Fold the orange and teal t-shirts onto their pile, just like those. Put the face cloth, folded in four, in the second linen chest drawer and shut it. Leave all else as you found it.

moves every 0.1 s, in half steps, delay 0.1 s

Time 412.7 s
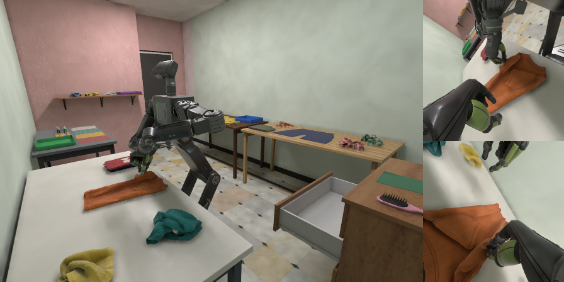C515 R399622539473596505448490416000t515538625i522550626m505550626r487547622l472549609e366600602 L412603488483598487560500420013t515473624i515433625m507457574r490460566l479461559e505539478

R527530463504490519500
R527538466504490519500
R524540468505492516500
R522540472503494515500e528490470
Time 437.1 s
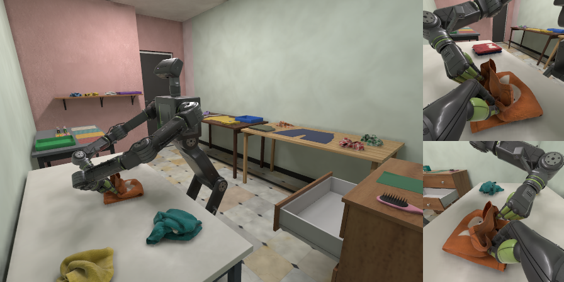C515 R356633517552579533553500415000t516544624i517559625m505547625r487547622l472549609e346575585 L374633493552579532553500415000t514457625i516444627m507455563r490457556l478458551e427569470

hold
hold
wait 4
R500498503t504535480i503478491m500492495l500501500 L502500499t506461478i509542476
R495502504t502520489i503486494m500501498r500507500l499507501 L502502496t504477488i505527487m500500502r500502502l500501501
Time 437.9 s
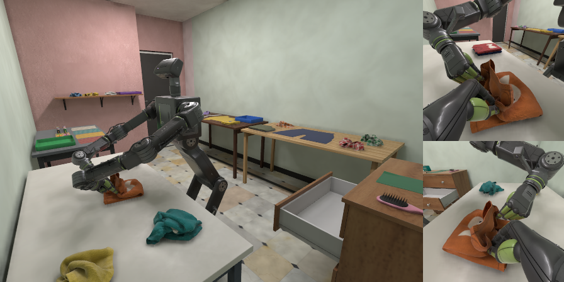C515 R356633517552579533553500415000t516544624i517559625m505547625r487547622l472549609e346575586 L374633493552579532553500415000t514457625i516444627m507455563r490457556l478458551e427569470

R494504502t500495499i504501499m500514501r500513501l499514501 L502504493t502503497i501500498m500503505r500501503l501502505
R494504502t499480501i503509500m500521502r499520500l500519500 L502504493t501517499i499487499m500502509r500501506
R494502502t498478501i502511500m500519501r500516500 L502502493t501518499i499484499m500500505r500501505l501501507
R494502502m500511500r501508499l501507499 L502502493t500516500m500500503
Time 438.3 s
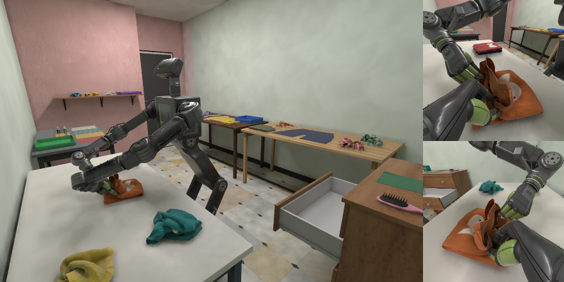C515 R354634518552579533553500415006t516539624i520561625m504559625r487560623l471563610e346575584 L374634491552579533553500415000t515463624i517442625m507458568r490458560l479460555e426569472

Rt500494500i501503500r501504499l501504499 Lt500506500i499495500m499500502r500500502
Lt500501500i499500500m499499504r500500502l500500501
Rt500501500r500501500l500502500 Li500501500m500500502r500500502
Lt500499500m500499502
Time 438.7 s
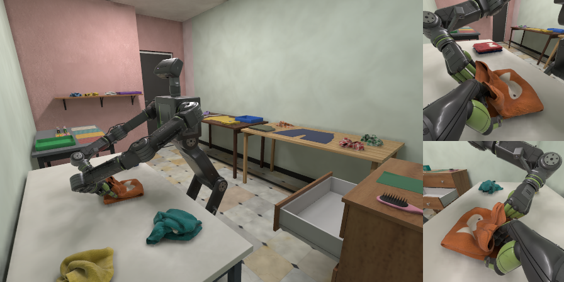C515 R353635518552579533553500415032t515523624i521570625m504570625r488570621l472571609e347575583 L374635490552579532553500415019t515477624i515429625m506457573r490459564l479461559e424570473

Li500501500r500501501
R501498502 Lr500501501
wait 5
R493488498496500505500 L496488495496500505500
R482478493491500511500 L488478487494500512500
